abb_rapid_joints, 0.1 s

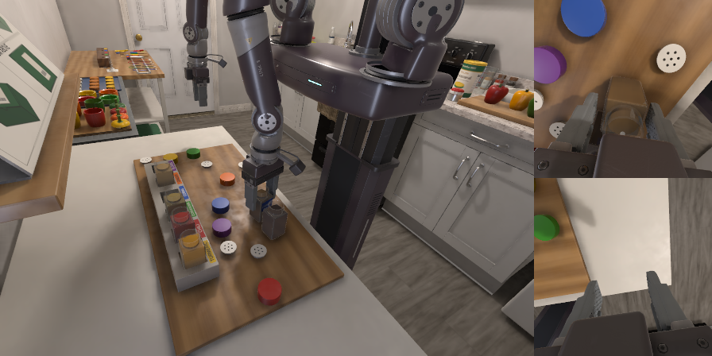R joints 50 31 41 99 0 8 -50, 266 -438 163, 0 0 -100, 0 -100 0, 56. L joints -29 47 45 104 -1 -16 -43, 265 73 72, 0 0 -100, -96 -30 0, 60. Torso joints 875. Base. Camera 525 525 495, -43 -71 -57, -88 47 7
T_ROB_R: MoveAbsJ [50.4,31.1,41.0,99.1,-0.4,8.5,-49.9], vmax, fine, tool0;
T_ROB_R: g_MoveTo 56.4;
T_ROB_L: MoveAbsJ [-29.0,47.3,44.8,103.8,-1.1,-16.1,-42.7], vmax, fine, tool0;
T_ROB_L: g_MoveTo 60.4;
Set_torso [874.6];
Set_base [0.0,0.0,0.0];

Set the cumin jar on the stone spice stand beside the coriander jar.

T_ROB_R: MoveAbsJ [50.3,31.1,41.0,99.1,-0.4,8.5,-49.9], vmax, fine, tool0;
T_ROB_L: MoveAbsJ [-28.9,47.2,44.7,103.9,-1.0,-15.9,-42.9], vmax, fine, tool0;
T_ROB_L: g_MoveTo 37.4;
Set_base [-0.2,0.0,0.0];
